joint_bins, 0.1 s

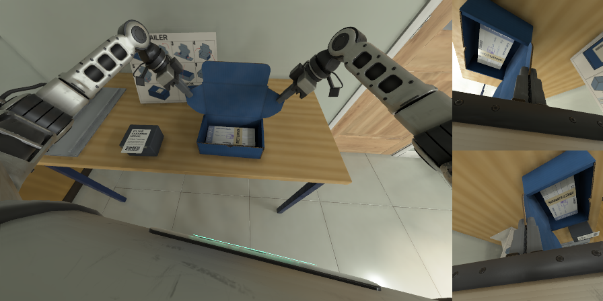R joints 71 22 -62 60 87 -78 -49, 591 -82 193, 9 49 -87, -98 17 0, 2. L joints 57 45 -46 77 85 -82 -46, 554 248 193, 20 -46 -87, 92 39 0, 2. Torso joints 453. Base. Head 12 56. Camera 109 15 534, 55 12 -83, 21 -98 0

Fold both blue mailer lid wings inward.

123 136 125 154 109 138 176 0 120 136 128 152 112 138 173 0 128 128 128 128 128 128
